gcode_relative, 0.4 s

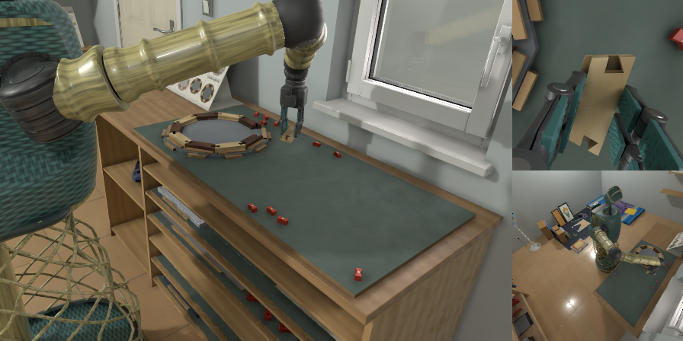R 817 -72 93, 0 0 -100, 60 -80 0, 33. Base. Camera -25 -1106 625, 50 73 -46, 84 -54 5

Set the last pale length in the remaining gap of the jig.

G91 G1 X-19.0 Y89.9 Z-0.5 A0.1 B0.3 C11.1 S0.4
